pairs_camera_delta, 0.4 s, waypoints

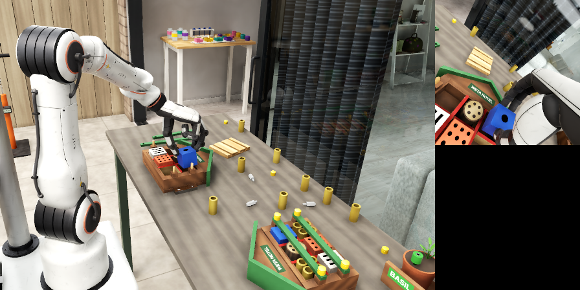R -108 10 1321, 9 91 41, 89 -26 38, 47, tips 21 31 177, 34 100 178, 9 100 178, -14 61 79, -31 59 72. Base. Camera 720, 4 -90 -44

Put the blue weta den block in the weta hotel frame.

position x=-3 y=+7 z=+5 rotation rx=-0.5 ry=+0.6 rz=-0.1 grip=-15 thumb thumb_x=+1 thumb_y=+21 thumb_z=-4 index index_x=-1 index_y=-11 index_z=-2 middle middle_x=-1 middle_y=-10 middle_z=-3 ring ring_x=+0 ring_y=+0 ring_z=+0 little little_x=+1 little_y=+0 little_z=+0
